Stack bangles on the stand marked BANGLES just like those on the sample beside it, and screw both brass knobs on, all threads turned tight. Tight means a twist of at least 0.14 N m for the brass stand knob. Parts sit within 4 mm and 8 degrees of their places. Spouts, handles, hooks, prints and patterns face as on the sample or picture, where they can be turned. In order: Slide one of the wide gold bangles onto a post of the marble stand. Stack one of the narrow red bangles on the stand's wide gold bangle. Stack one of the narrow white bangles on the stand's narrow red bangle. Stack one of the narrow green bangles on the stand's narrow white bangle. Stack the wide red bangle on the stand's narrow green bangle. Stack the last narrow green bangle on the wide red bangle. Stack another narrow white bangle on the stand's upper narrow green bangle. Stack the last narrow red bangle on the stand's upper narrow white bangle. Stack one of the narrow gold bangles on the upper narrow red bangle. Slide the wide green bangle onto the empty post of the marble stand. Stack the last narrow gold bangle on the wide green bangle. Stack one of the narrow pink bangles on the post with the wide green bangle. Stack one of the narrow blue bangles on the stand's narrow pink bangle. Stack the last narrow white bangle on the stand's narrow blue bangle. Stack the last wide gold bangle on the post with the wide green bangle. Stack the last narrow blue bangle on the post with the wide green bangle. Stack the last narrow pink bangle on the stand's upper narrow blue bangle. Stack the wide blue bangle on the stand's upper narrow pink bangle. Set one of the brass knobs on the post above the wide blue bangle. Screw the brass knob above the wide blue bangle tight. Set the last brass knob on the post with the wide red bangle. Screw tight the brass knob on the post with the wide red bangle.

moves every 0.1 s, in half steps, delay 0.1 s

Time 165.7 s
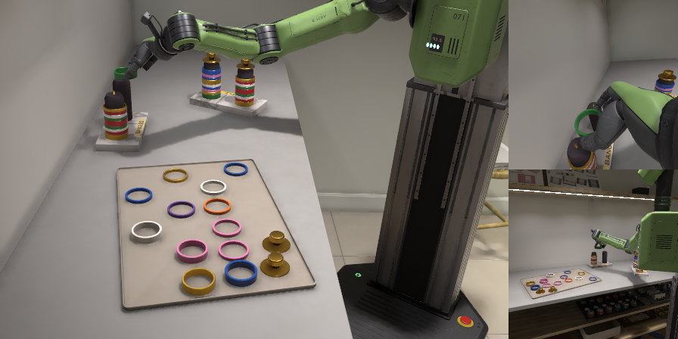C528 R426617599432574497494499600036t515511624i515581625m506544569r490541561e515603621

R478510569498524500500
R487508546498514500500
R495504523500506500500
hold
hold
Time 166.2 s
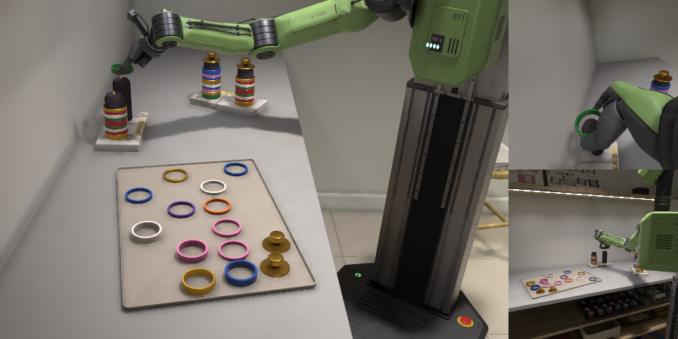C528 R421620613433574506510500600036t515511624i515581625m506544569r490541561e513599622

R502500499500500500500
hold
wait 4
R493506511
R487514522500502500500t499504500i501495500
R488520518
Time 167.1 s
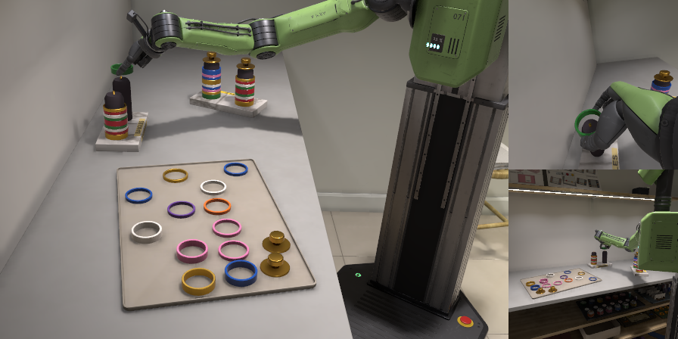C528 R421621615433574507510500600036t515511624i515581625m506544569r490541561e513599622

R494524509
R499526504
R500524500500498500500
R500524500
R500524500500498502500
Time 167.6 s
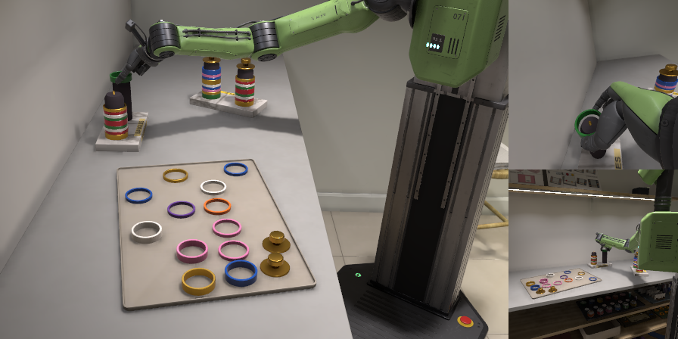C528 R419627617433574506510500600037t514510624i515580625m506544569r490541561e514601622

R500534500500496502500
R502544500500494500500t501505500i500496500
R502550500500492500500
R500552500500490500500
R500554500500490500500
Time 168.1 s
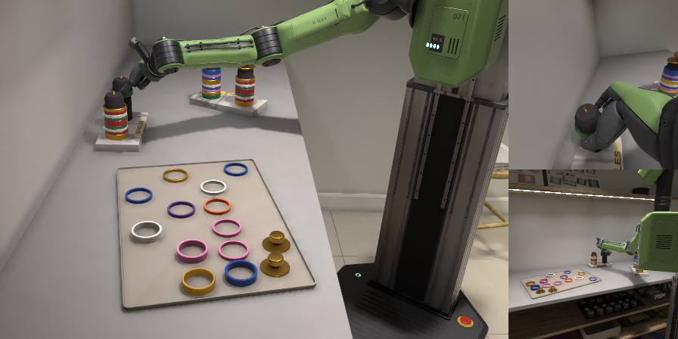C528 R419639617432573503504500600037t515511624i515580625m506544569r490541561e516605623

R500554500500488500500
R500552502500486500500
R500548502500486500500
R502538500500490500500
R502524500500492500500
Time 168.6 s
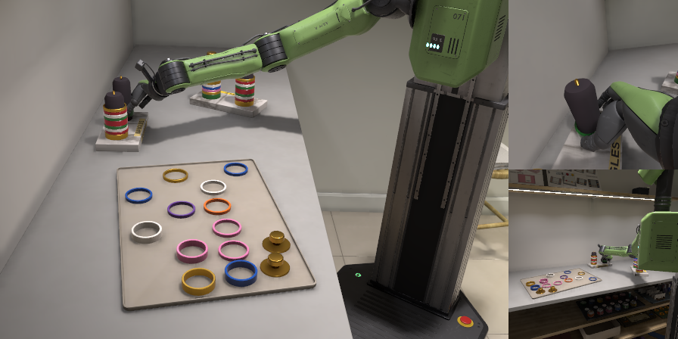C528 R419653617433574495493500600036t515511624i515581625m506544569r490541561e519609625

R500512500
hold
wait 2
Rt501502500i500498500
Rt501500500i500499500
Rt500498500i500501500
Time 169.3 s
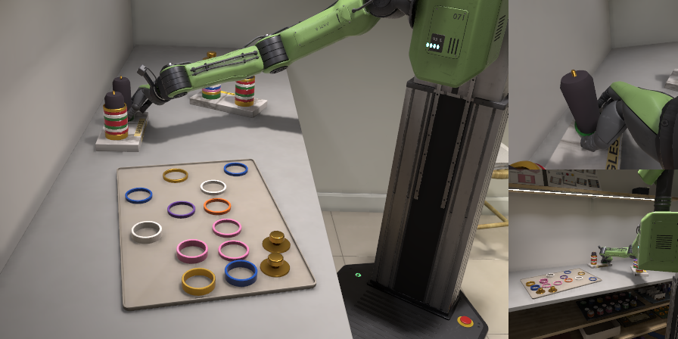C528 R419655617433574493490500600037t515511624i515581625m506544569r490541561e520610625

Rt499497500i500503500
Rt499496500i500504500
Rt500496500i500506500m500500501r500500501
Rt500498500m500500503r500499503
Rm500500504r500499504
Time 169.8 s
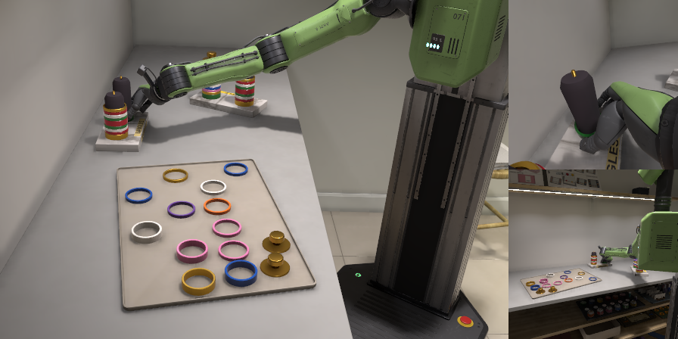C528 R419655617433574493490500600044t515506624i515585625m506544569r490541561e520610625

Rm500500504r500499504
hold
hold
R508492500500506500500t500501500i500499500m500500501
R516484500500512500500
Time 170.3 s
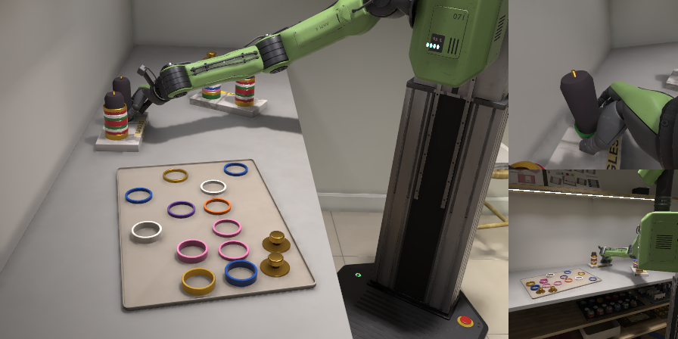C528 R419655617433574494491500600045t515505624i515588625m506543574r490540566e520610625

R525478500500518500500
R529474501500522500500
R531472499500524500500
R531472497500520498500
R534476487507504496500
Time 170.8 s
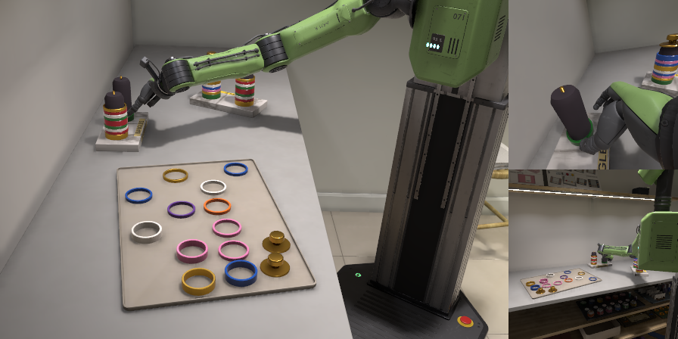C528 R427649617433574506510500600044t515506624i515587625m506543574r490540566e520610626

R537478474514486493500
R541484456514476493500
R540490442510470494500
R538496435508466494500
R536498433505464495500
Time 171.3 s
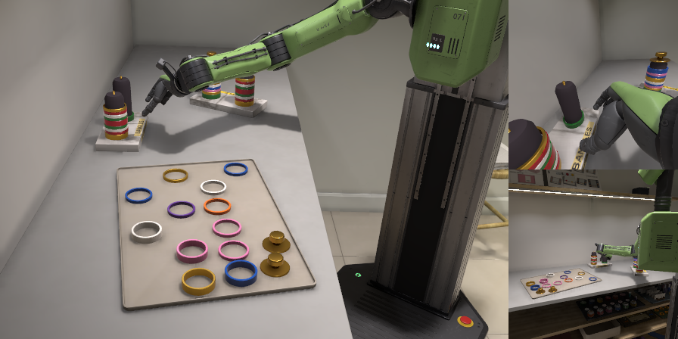C528 R437644606436577502492490599044t515506624i515587625m506543574r490540566e522610631

R537500431501464496500
R537500429499466496500
R537500429499466498500
R539500431497464497500
R539502431496464499500
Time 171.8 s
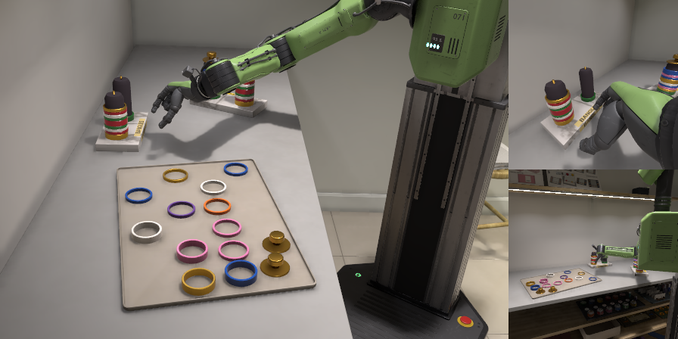C528 R448644587441579482459490591044t515506624i515587625m506543574r490540566e526612634

R539502429494464499500
R541500430494464499500
R541500430492466500500
R543502430490466500500
R543504432490466500500
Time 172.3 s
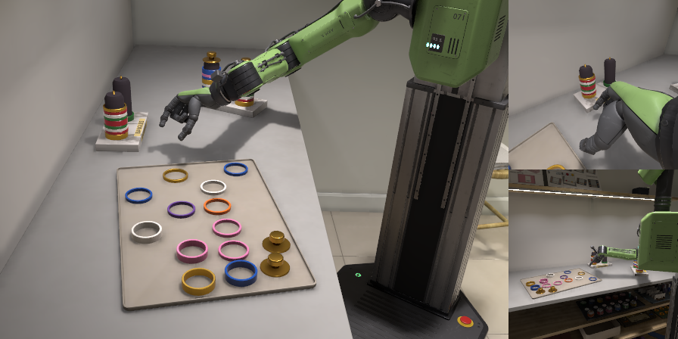C528 R459644567451577459432495573044t515506624i515587625m506543574r490540566e530615636

R539508437490468500500
R536514443492470500500
R528520459494476499500
R518522475496484499500
R509514488
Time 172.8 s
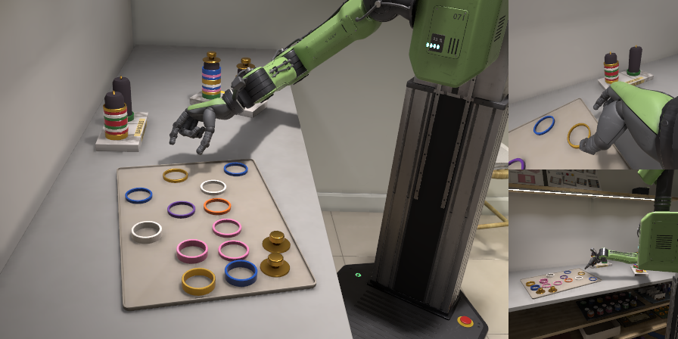C528 R469647552464574443415499553044t515506624i515587625m506543574r490540566e535621635

R503506497
R500502500500500500500
R500500500
hold
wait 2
R489506487500498500500
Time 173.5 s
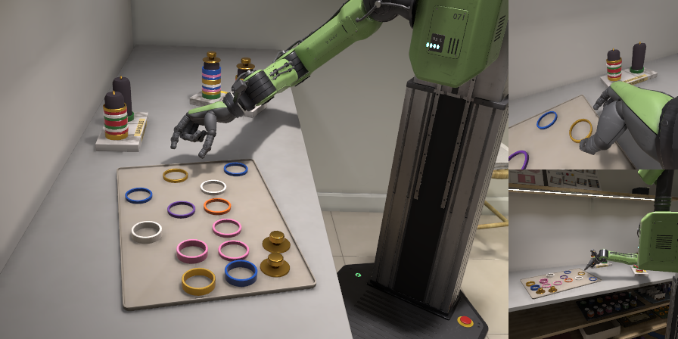C528 R470648551466574442414500551044t515506624i515587625m506543574r490540566e536622635

R475514474500494500500
R468526468500492500500
R470534470500490500500
R483534484500490500500
R495528497500492500500
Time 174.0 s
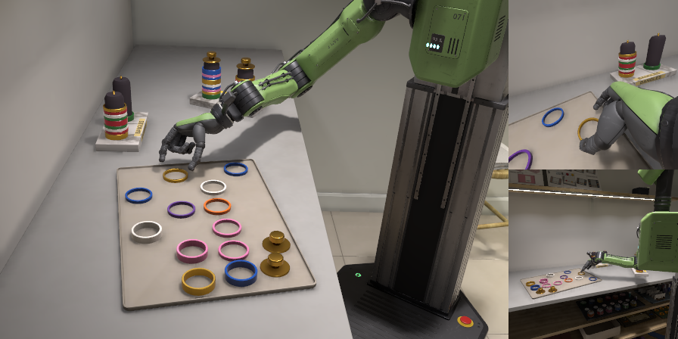C528 R463655544470574440411500545044t515506624i515587625m506543574r490540566e537627627

R500524502500494500500
R500522500500494500500
R500514500
hold
Rt500500501
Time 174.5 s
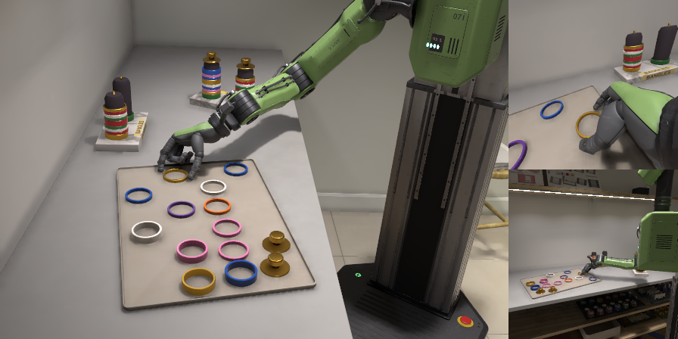C528 R463660544473574438409500540044t515506624i515587625m506543574r490540566e539629627

hold
Rt500504500i500496500
R498500500t499503500i500495500
Ri500495500
Rt499503500i500495500
Ri500495500
Ri500495500
Rt499499500i500499500
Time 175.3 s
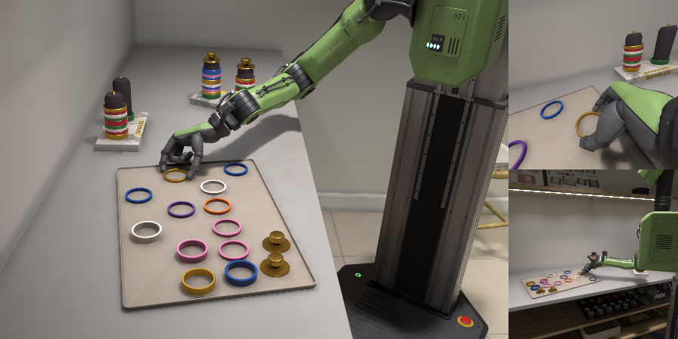C528 R463660544473574438409500541037t516509625i515580626m506543574r490540566e539629627

Rt499501500i500498500m500500499r500500499
Rt499502500m500500498r500501498
Rm500500497
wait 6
R500480500500504500500
R498460501500510500500
R491446512500520500500t500503500m500500499r500500499
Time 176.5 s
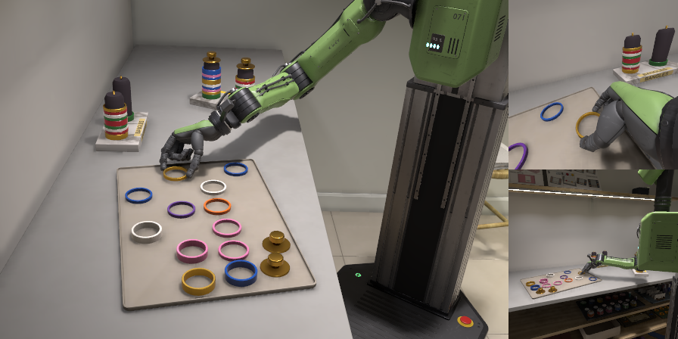C528 R463657545471574439410500543037t515509625i515579626m506543571r490541564e538628627

R484442525499528498500t501503500
R473440537500532500500i500498500
R466446548502534500500
R463450553502536500500i500497500
R464452555502536500500
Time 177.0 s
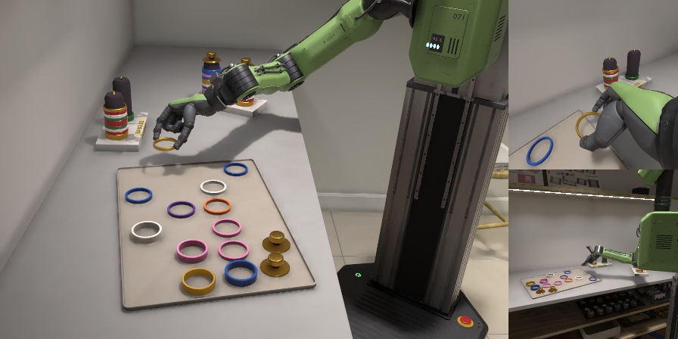C528 R457643553457574448423500564037t516510625i515580626m506543570r490541563e531623626

R464452555502536500500
R464454557501536502500
R464454559501536502500
R465456562501536502500
R465456564501536504500
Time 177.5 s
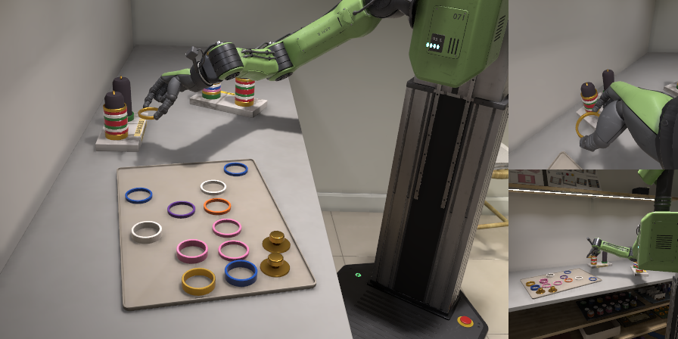C528 R445630570440574468452498588037t516510625i515579626m506543570r490541563e524615625

R464456567499536504500
R460460573500536502500
R457468576500536500500
R452478581500536500500
R451486587500534500500
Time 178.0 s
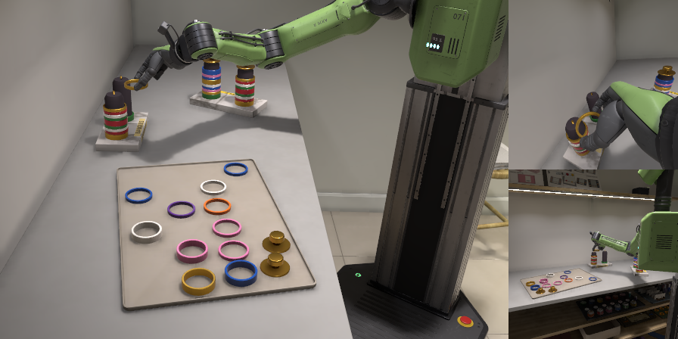C528 R434620590432573491484498599037t516510625i515579626m506543570r490541563e517606623

R453496586499530498500
R457502580499526498500
R467504562498518500500
R480504541498510500500
R491502521500506500500
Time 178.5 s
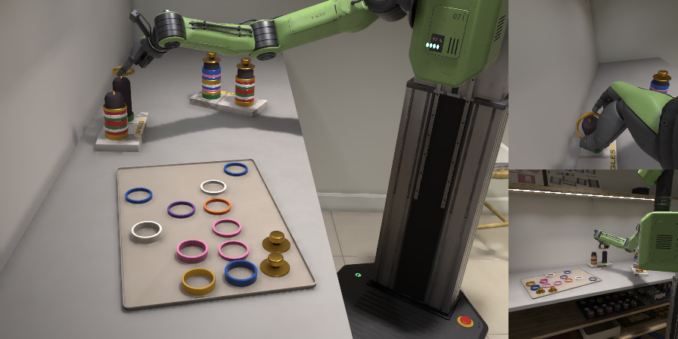C528 R422619611433574505508500600037t516510625i515579626m506543570r490541563e513600622

hold
hold
hold
hold
R495506511
R489514522500502500500
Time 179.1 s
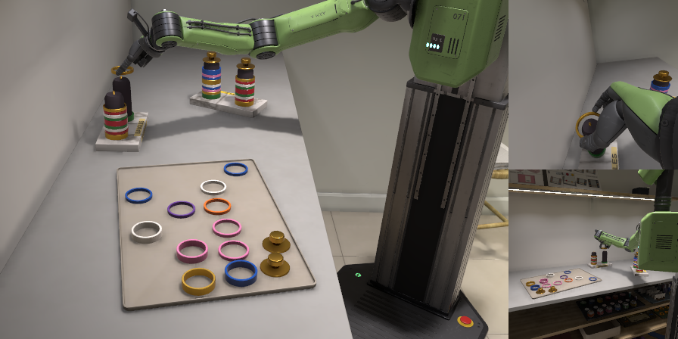C528 R421620613433574506510500600037t516510625i515579626m506543570r490541563e513599622

R489522520
R493526511500500502500
R499528504
R500526502502498500500
R500524500
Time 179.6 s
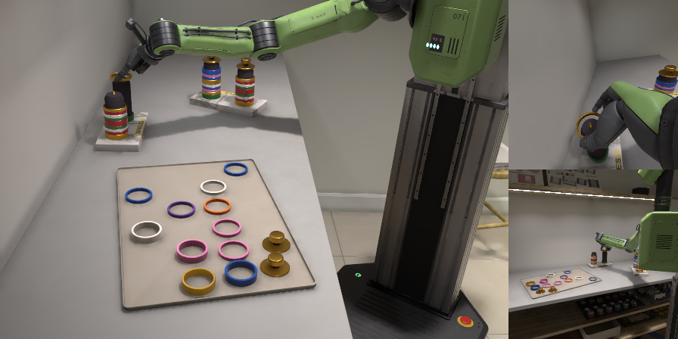C528 R419626617433574507510500599037t516510625i515579626m506543570r490541563e514600622

R500526500500496502500e503512503
R500536500500494502500
R502546500500494502500
R504558501500492500500
R500556502500490500500
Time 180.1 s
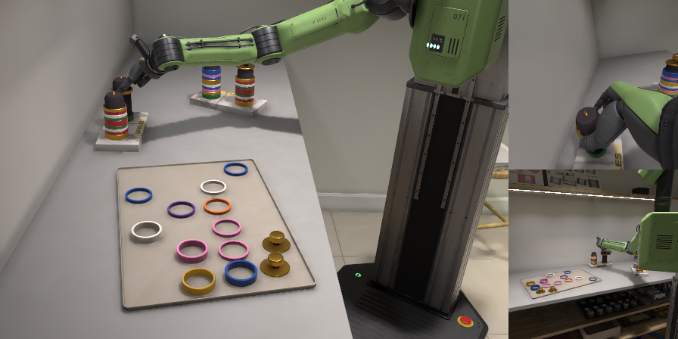C528 R419637617431573504506500600037t516510625i515579626m506543570r490541563e516604624

R498556501500488500500
R500554500500486500500
R502542500500488500500
R500528500500492500500
R500514500
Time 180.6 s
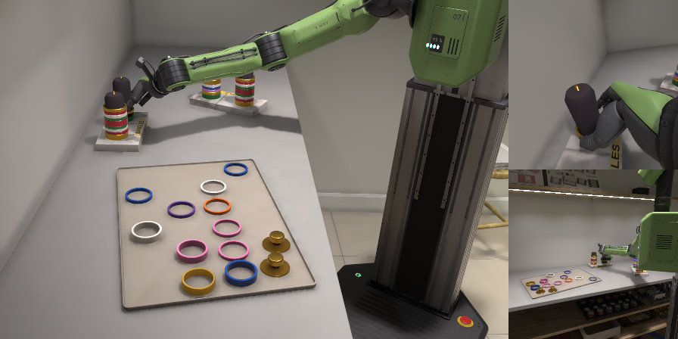C528 R419650617431573497495500600037t516510625i515579626m506543570r490541563e519609626

hold
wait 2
Rt500501500i500499500
Rt500499500i500499500
Rt500498500i500502500
Rt500497500i500503500
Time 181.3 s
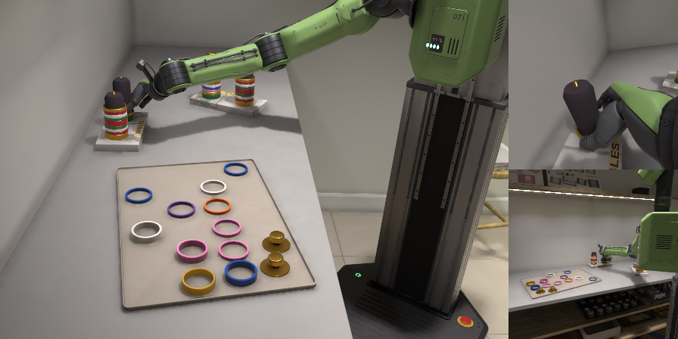C528 R419651617432573496494500600038t516509625i515579626m506543570r490541563e520609626

Rt500496500i500505500
Rt500497500i500507500m500500502r500500501
Rt500499500m500500503r500499502
Rm500500503r500499502
Rr500500502
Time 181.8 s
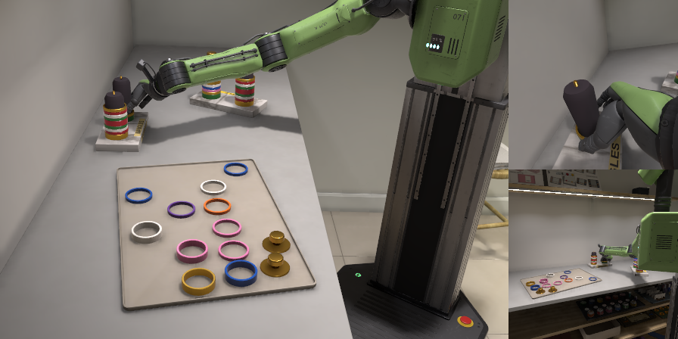C528 R419651617432573496494500600045t516505625i515587626m506543572r490541564e520609626

Rm500500501
Rr500500501
Rt499500500
hold
R504496499500502500500
R513488499500510500500t500501500i500499500m500500499r500500498
R523480499500516500500t501500500i500500499m500501500r500500499
R529474499500520500500t500501500i500499500m500500499r500500499
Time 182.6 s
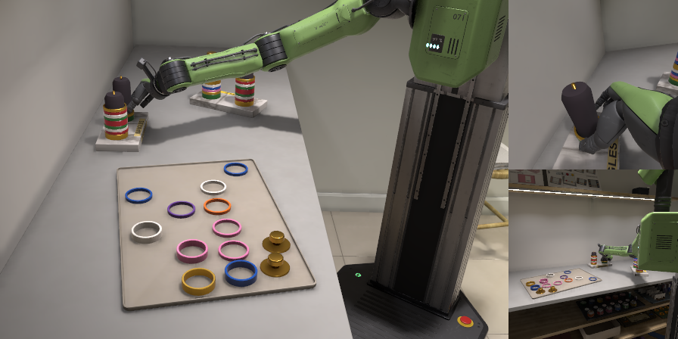C528 R421650617431573499499500600045t515505625i515587626m506543574r490540565e520609626

R533470500500522500500m500500501r500500501
R533468498502520499500t500501500i500497500m500499500
R536472488506512491500i500501500m500500501
R538474468509498479500t500501500i500498500m500500499
R541480448510486474500i500502500m500500501
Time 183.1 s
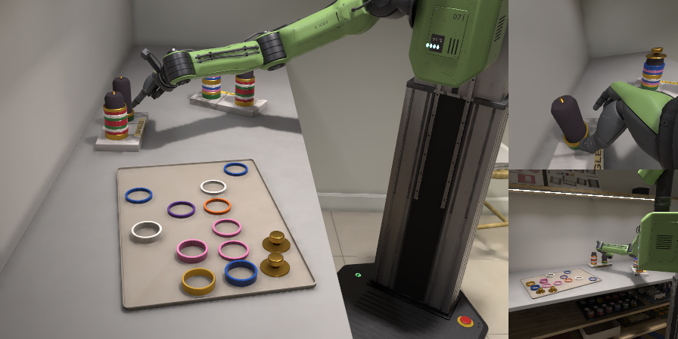C528 R429643616434574511514497599044t515506625i515586625m506543574r490540566e519608626

R543486432506478475500i500501500
R543492422502474476500
R540496417499472477500
R539500415497470479500
R537502414496470483500
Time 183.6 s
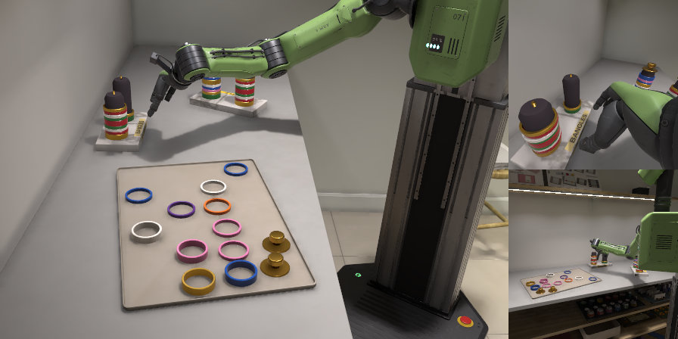C528 R443640595453588502489492599044t515506625i515587626m506543575r490540566e520612620

R536502416495468485500
R536502416495468485500
R537502414493466486500
R537502414493466488500
R537502414493466488500
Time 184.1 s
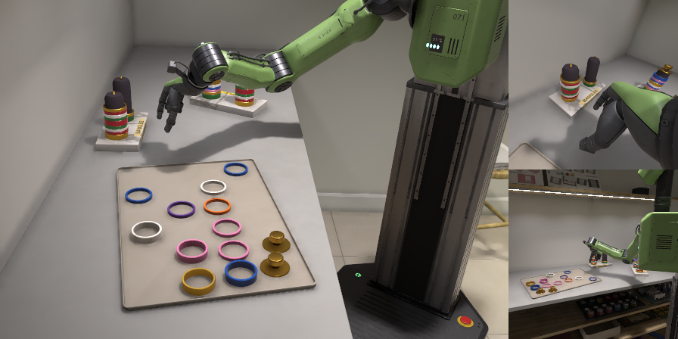C528 R453641571468594486459500591044t515506625i515587626m506543575r490540566e522618611

R539502413493468488500
R544500410493468488500
R546500408493466488500
R549500407491466488500
R551500407491468488500
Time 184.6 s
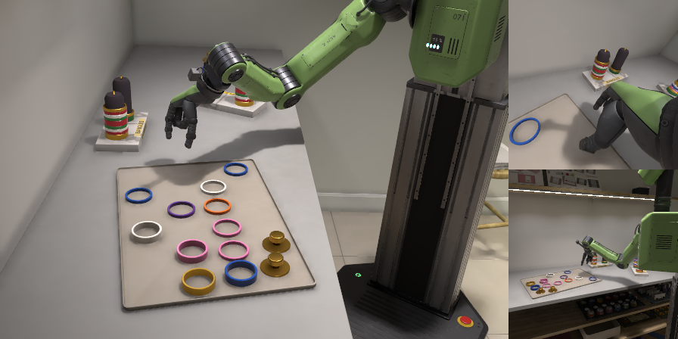C528 R466641547486595472433512573044t515506625i515587626m506543575r490540566e527625599

R550500409490468489500
R550500411489466493500
R549500413488466497500
R548502419488466499500
R544504424486468505500
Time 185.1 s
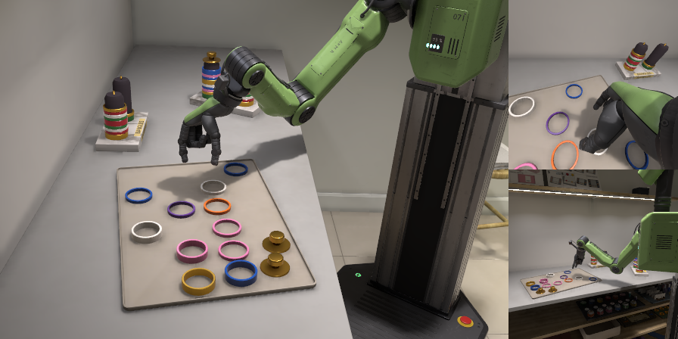C528 R479641525502592462416522550044t515506625i515587626m506543575r490540566e534629584

R543508432484470508500
R540512442483472512500
R539514449482474514500
R534514459479476518500
R532518467477478519500
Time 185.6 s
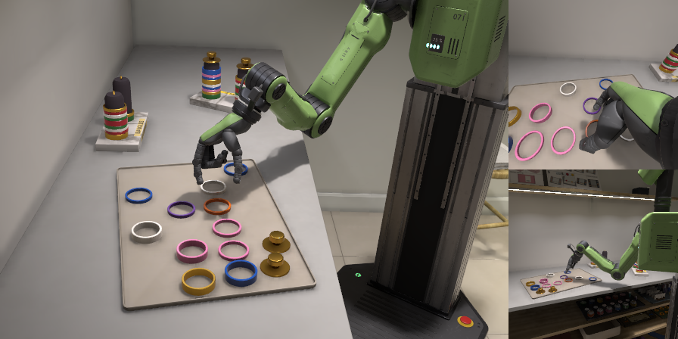C528 R491643506506586449403518518044t515506625i515587626m506543575r490540566e545636580

R526520475479480520500
R523520483479484520500
R517520490481486518500
R512516494487490513500
R506508499492496506500
